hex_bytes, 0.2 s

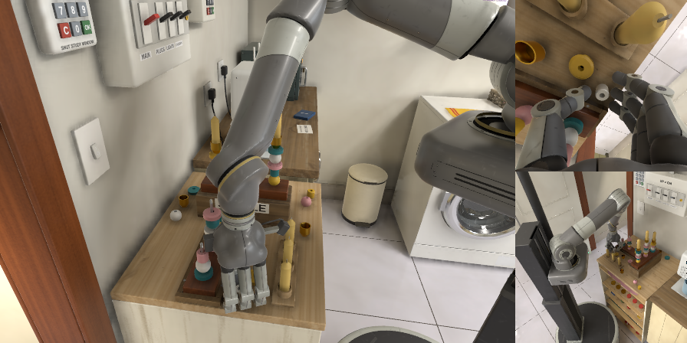R -27 539 471, 0 100 0, 28 0 -96, 34, tips 0 -30 176, 30 27 178, 0 27 178, -30 27 178. Base. Camera 564, 1 48 87, 100 -2 0

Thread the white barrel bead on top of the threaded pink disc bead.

800800800800800800DED8008677FF80079E7FF8007DE7FF80079E7FF800800800
